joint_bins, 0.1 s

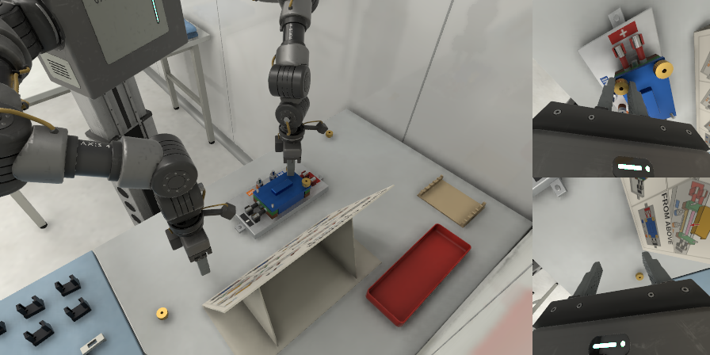R joints 94 37 -119 97 -63 0 -91, 521 -300 122, 0 0 -100, 87 -49 0, 71. L joints 91 3 -126 80 -54 7 21, 544 81 80, 0 0 -100, 53 -85 0, 22. Torso joints 881. Base. Camera 873 -543 797, -38 57 -73, 85 53 -2

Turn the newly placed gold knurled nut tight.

128 128 128 129 128 128 128 164 128 128 128 129 128 128 87 0 127 128 128 128
